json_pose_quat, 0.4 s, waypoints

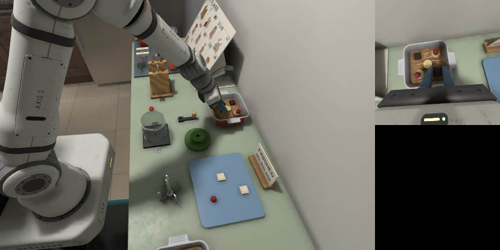R 590 266 82, 54 2 -84, 3 -100 -1, 23. Camera 416 -259 626, 5 63 -77, 100 -8 -1
{"arm": {"position": [0.590, 0.266, 0.082], "rotation": [0.007, -0.960, -0.013, -0.279], "gripper": 0.023}}

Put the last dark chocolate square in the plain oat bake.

{"arm": {"position": [0.587, 0.266, 0.055], "gripper": 0.021}}
